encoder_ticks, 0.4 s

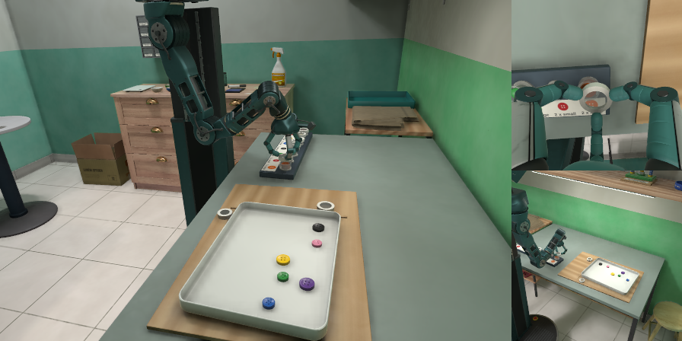R joints -79 14 115 35 -104 134, 90 380 76, 1 0 -100, 78 -63 1, 43, tips 0 -31 137, 25 14 136, -25 15 136. Torso joints 749. Base. Camera 1164 508 509, -89 -20 -41, -20 98 -4
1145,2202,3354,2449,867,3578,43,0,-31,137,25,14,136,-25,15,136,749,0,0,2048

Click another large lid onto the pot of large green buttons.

964,2208,3343,2371,943,3687,28,0,-25,134,16,9,131,-16,10,131,749,0,0,2048
